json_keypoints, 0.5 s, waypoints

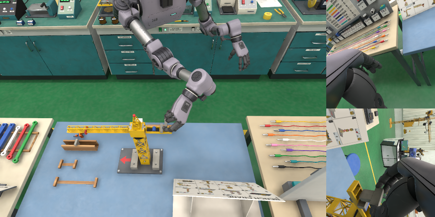R 664 -308 1112, -37 -63 -68, 86 -50 0, 33, tips 15 23 124, 23 71 125, 5 71 125, -12 43 56, -28 40 51. L 396 329 968, 0 0 -100, -100 0 0, 96, tips 15 12 123, 26 -105 124, 5 -106 125, -16 -106 122, -40 -102 103. Base. Camera 1079 -516 1802, -56 26 -79, 47 88 -4
{"right": {"points": [708.3, -232.5, 1194.1, 641.4, -294.8, 1111.9, 687.5, -321.7, 1112.0], "thumb": [14.6, 23.0, 124.0], "index": [22.7, 71.2, 125.3], "middle": [5.0, 71.4, 124.7], "ring": [-11.8, 43.2, 55.8], "little": [-27.7, 40.1, 50.8]}, "left": {"points": [395.7, 329.6, 1088.5, 337.8, 329.4, 968.4, 453.8, 329.0, 968.6], "thumb": [15.1, 12.0, 123.1], "index": [25.9, -105.5, 124.4], "middle": [5.0, -106.2, 125.3], "ring": [-16.1, -106.3, 121.7], "little": [-39.7, -102.1, 103.2]}, "base": [0.0, 0.0, 0.000]}

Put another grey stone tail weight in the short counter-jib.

{"right": {"points": [708.3, -232.3, 1181.6, 647.7, -298.4, 1099.5, 680.9, -317.7, 1099.6], "thumb": [15.8, 36.5, 121.1], "index": [21.7, 64.7, 124.1], "middle": [5.0, 65.7, 123.1], "ring": [-11.6, 42.5, 55.4], "little": [-27.3, 39.4, 51.6]}, "left": {"points": [395.6, 329.9, 1088.5, 337.7, 329.7, 968.5, 453.7, 329.2, 968.6], "thumb": [15.0, 12.0, 123.1]}}
